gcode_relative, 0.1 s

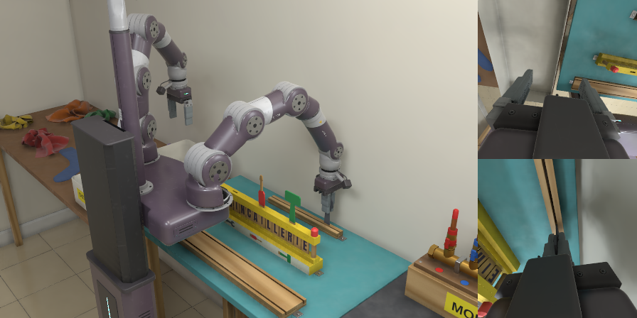R 524 -228 930, 0 1 -100, 100 0 0, 8. L 333 348 1150, 0 0 -100, 0 -100 0, 94. Base. Camera -705 -1256 1860, 58 70 -42, 76 -64 -2

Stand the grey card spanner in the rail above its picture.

T1 G91 G1 X-0.3 Y0.8 Z11.1 A0.0 B0.0 C0.0 S0.0
T2 G91 G1 X0.4 Y-0.1 Z-0.1
